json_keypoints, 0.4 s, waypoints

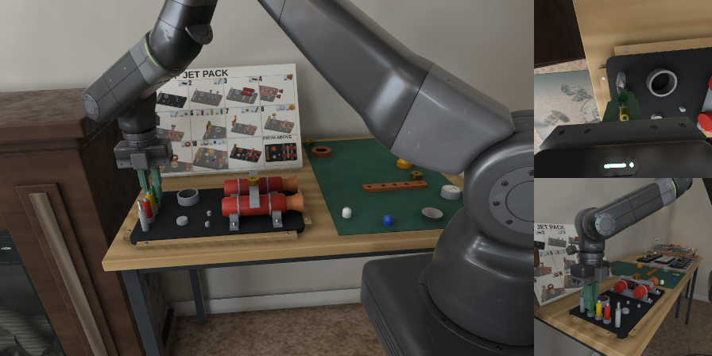R 491 501 851, 0 0 -100, -7 -100 0, 14. Camera -235 312 1229, 89 -9 -45, -13 -99 -4
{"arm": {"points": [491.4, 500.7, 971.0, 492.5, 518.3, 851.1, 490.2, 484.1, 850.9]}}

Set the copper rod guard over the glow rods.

{"arm": {"points": [491.2, 501.0, 972.1, 493.4, 530.3, 852.2, 489.5, 472.6, 852.0]}}
